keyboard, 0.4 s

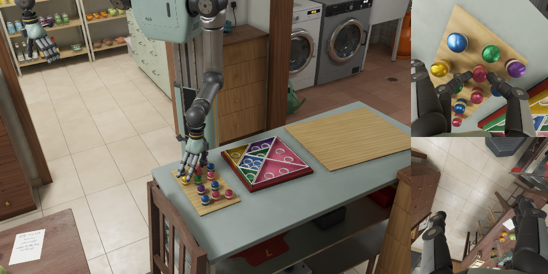R -735 564 1584, 0 100 0, 87 0 -49, 126, tips 0 -75 145, 23 74 147, 0 74 147, -23 74 147. L -84 955 1267, -3 100 -4, 58 5 82, 26, tips 0 23 145, 23 -100 132, 0 -21 147, -23 -100 132. Base. Camera 1817, -3 54 84, 100 6 0

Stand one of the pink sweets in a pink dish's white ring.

L> r14 x16 thumb 0 -3 -1 index 0 7 6 middle 0 4 -2 ring 0 7 7
